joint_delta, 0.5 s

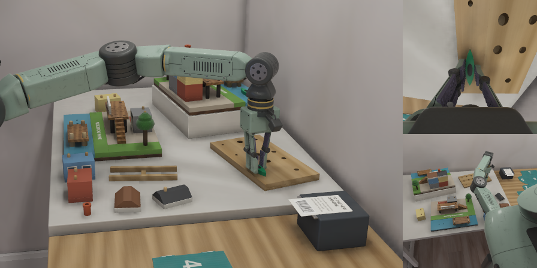R joints -22 102 97 55 77 91 44, 890 -67 38, 0 0 -100, 97 22 0, 18. Torso joints 582. Base. Camera 438 -1396 645, 21 91 -36, 98 -22 2

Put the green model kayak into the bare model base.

R476527484525485522496490 B500500500
